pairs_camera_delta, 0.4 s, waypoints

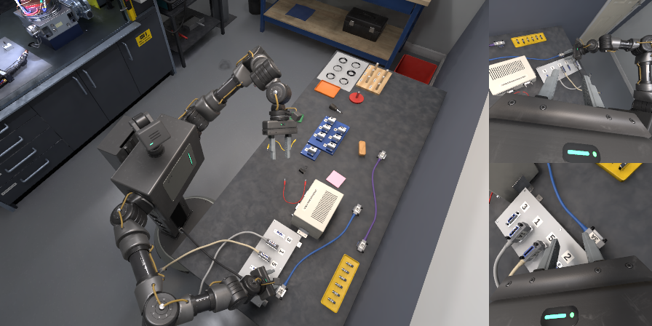R 124 476 1153, 56 15 81, 40 81 -42, 44. L 124 -26 965, 4 98 17, -94 10 -32, 44. Base. Camera 1332, -2 -52 -85

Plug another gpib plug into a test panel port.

R: position x=+7 y=+75 z=-23 rotation rx=+1.7 ry=-14.7 rz=-23.7 | L: position x=-17 y=+3 z=-106 rotation rx=-3.3 ry=-5.5 rz=-10.7 | base forward=+0 left=+0 turn_left=+0.0
